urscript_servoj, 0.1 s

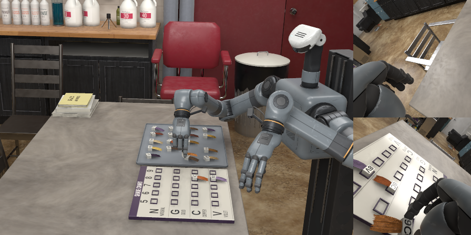R joints 27 49 -19 124 77 -80 -15, 500 -119 840, 1 4 -100, 35 94 4, 10, tips 16 28 123, 25 64 125, 6 45 65, -13 42 58. L joints -11 82 35 134 64 -105 72, 434 443 1003, 0 0 -100, -71 -70 0, 96, tips 17 13 122, 29 -106 123, 6 -107 125, -18 -107 121. Torso joints 507. Base. Camera 944 1599 1633, -22 -91 -34, -97 22 2
servoj([0.4668, 0.8636, -0.3377, 2.1726, 1.3429, -1.3957, -0.2699]) # right
rq_move(228) # right
set_thumb([0.016, 0.028, 0.123]) # right
set_index([0.025, 0.064, 0.125]) # right
set_middle([0.006, 0.045, 0.065]) # right
set_ring([-0.013, 0.042, 0.058]) # right
servoj([-0.1947, 1.4369, 0.6103, 2.3344, 1.1114, -1.8247, 1.2503]) # left
rq_move(0) # left
set_thumb([0.017, 0.013, 0.122]) # left
set_index([0.029, -0.106, 0.123]) # left
set_middle([0.006, -0.107, 0.125]) # left
set_ring([-0.018, -0.107, 0.121]) # left
set_torso([0.507])
set_base([0.000, 0.000, 0.0000])

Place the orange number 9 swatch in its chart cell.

servoj([0.4650, 0.8282, -0.4250, 2.2690, 1.1835, -1.3628, -0.0618]) # right
rq_move(255) # right
set_thumb([0.018, 0.039, 0.120]) # right
set_index([0.024, 0.054, 0.122]) # right
set_middle([0.006, 0.045, 0.064]) # right
set_ring([-0.013, 0.043, 0.057]) # right
set_base([0.000, 0.000, 0.0001])
